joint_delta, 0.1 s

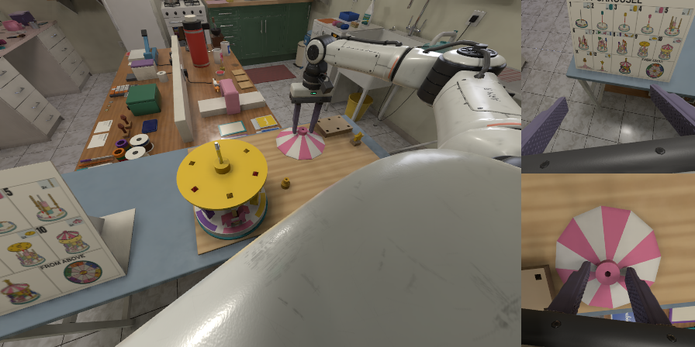R joints 89 70 -94 75 92 -87 -140, 469 -510 75, -3 2 -100, 56 83 0, 54. L joints 124 117 -52 137 117 -110 26, 234 420 351, 65 0 -76, 0 -100 0, 128. Torso joints 394. Base. Head -37 52. Camera 130 -46 496, 49 -38 -78, -61 -80 0

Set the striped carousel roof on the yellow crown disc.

R500500500500500500500464 B500500500 E501500
